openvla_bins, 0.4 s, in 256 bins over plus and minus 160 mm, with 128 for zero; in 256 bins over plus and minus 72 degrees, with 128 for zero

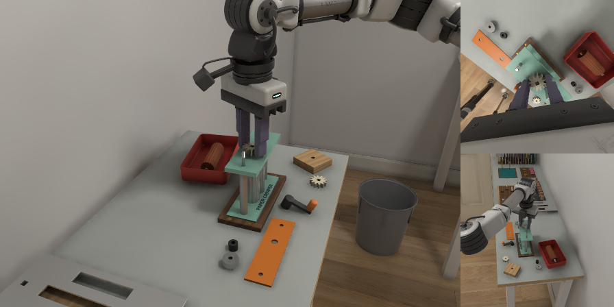R 38 -16 681, 3 87 49, -62 -37 69, 33. Base. Camera 451, -2 -87 -49

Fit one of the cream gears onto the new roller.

128 131 129 128 128 128 1 128 128 128
